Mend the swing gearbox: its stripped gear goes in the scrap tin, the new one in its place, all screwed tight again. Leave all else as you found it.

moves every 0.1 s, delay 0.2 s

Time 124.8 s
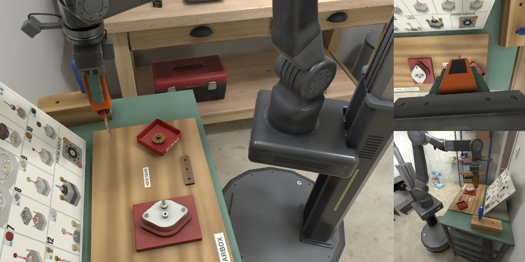C547 R446616387496600498476501597042e534537416

R464501536500501501500
R464501535
R465501535500501500500
R465501535
R465501535500501501500
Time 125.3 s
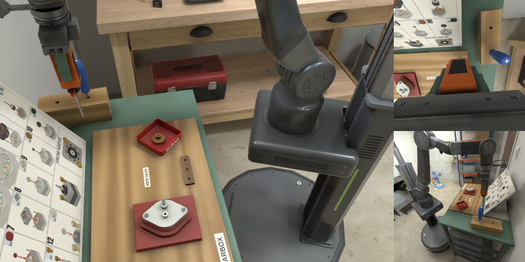C547 R424618406496600498477501597042e518544418

R467501534
R470503530
R478506523
R486508515
R494504508
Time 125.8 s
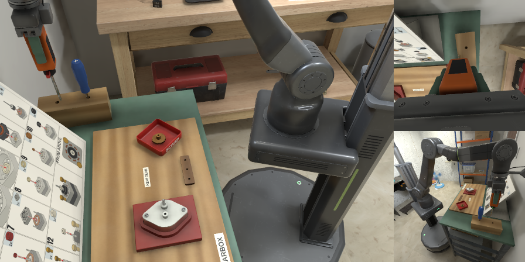C547 R404620424495600498478501598042e500555424

hold
hold
hold
hold
hold
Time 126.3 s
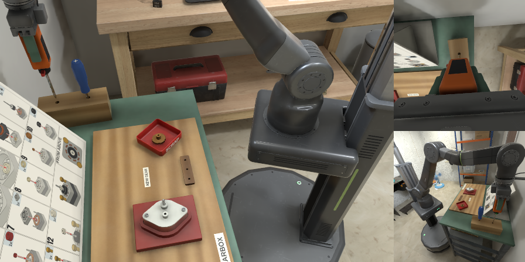C547 R400622428495600498478501598042e496559425

R501498500
hold
R502498500
R502498500
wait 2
R501505500
R500512500
R501518501
